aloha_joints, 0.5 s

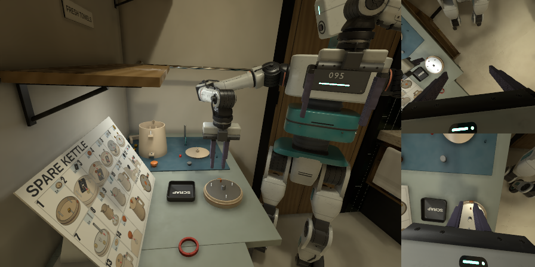R joints 51 62 -53 106 74 -100 12, 410 -351 892, -7 -4 -100, -44 90 0, 31. L joints 110 3 -84 74 -72 102 -106, 439 -37 1137, 0 0 -100, 0 100 0, 128. Torso joints 394. Base. Camera 1043 -163 1261, -86 -36 -35, -40 91 5
[1.927, 0.057, -1.469, 1.298, -1.254, 1.776, -1.849, 1.00, 0.882, 1.090, -0.931, 1.858, 1.299, -1.741, 0.206, 0.24, 0.394, 0.000, 0.000, 0.000]

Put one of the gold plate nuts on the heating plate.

[1.927, 0.057, -1.469, 1.299, -1.255, 1.776, -1.848, 1.00, 0.726, 1.564, -0.966, 2.201, 1.313, -1.565, -0.531, 0.24, 0.394, 0.000, 0.000, 0.000]
